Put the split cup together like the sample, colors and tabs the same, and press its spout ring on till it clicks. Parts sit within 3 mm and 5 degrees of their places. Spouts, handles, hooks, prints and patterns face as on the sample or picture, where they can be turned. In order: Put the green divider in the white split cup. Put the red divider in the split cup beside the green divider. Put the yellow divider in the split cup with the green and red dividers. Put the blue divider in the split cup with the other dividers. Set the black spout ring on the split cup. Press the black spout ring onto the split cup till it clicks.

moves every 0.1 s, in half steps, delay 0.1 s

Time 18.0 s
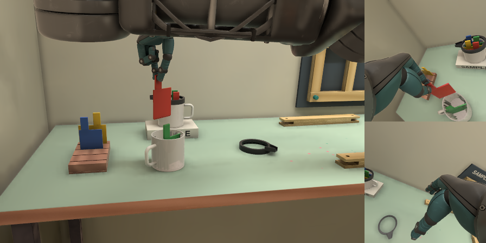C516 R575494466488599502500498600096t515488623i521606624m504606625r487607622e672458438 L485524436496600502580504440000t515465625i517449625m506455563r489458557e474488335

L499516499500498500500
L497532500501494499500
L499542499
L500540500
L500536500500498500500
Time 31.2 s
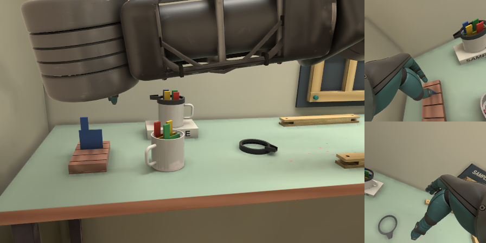C516 R575494466488599502500498600096t515488623i521606624m504606625r487607622e672458438 L454540443500600503543503410010t515471625i515436626m506456574r490460566e476501329

L415498511499530501500
L434498509499522501500
L455498504500516500500
L479500502
hold
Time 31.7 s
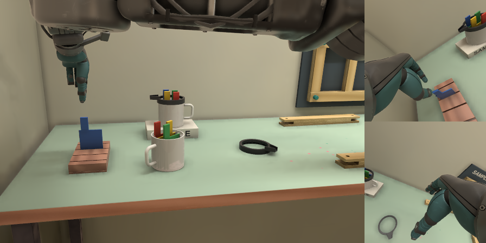C516 R575494466488599502500498600096t515488623i521606624m504606625r487607622e672458438 L436540444500600502523502403010t515471625i515436626m506456574r490460566e474486337

hold
hold
L500514500
L499528501500500503500
L500542503
L501548501
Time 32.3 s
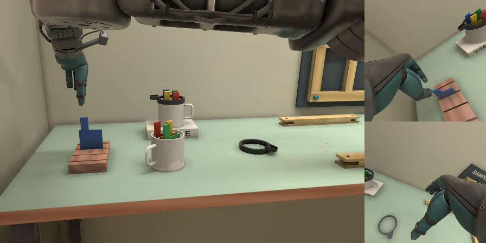C516 R575494466488599502500498600096t515488623i521606624m504606625r487607622e672458438 L435543444499600502523502403010t515471625i515436626m506456574r490460566e474485338

L500546500
L499536501t500494500i501506500
L500528503
L500522503t500494500i501506500
L500514500t500495500i500506500
